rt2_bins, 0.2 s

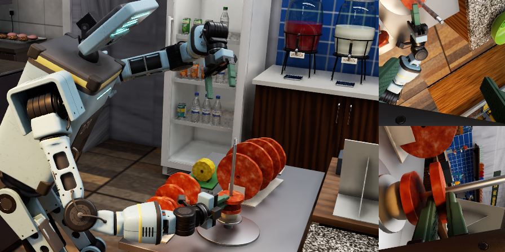R 610 -118 128, 55 83 0, 0 0 100, 12. L 565 -41 489, 18 -54 -82, 60 -60 53, 110. Base. Camera 641 -1656 869, -10 95 -30, 99 12 5

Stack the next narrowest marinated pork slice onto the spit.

0 128 128 122 128 128 128 255 128 128 128 128 128 128 0 128 128 128
